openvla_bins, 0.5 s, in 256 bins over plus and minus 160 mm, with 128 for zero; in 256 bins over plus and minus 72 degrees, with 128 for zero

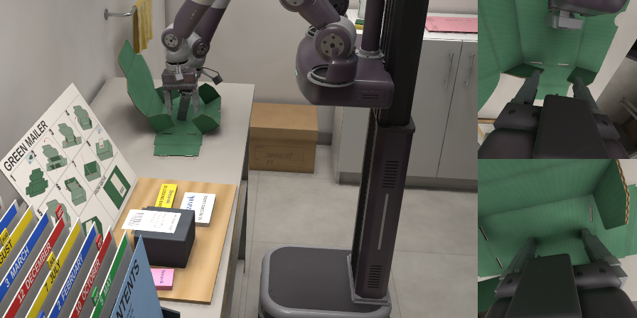R -179 -159 2087, -23 85 47, -1 -49 87, 93. L -164 -146 1925, 6 88 48, 100 -2 -10, 68. Base. Camera 881, 2 -88 -48

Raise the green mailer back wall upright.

128 134 131 128 128 128 254 81 110 117 130 117 134 223 128 128 128
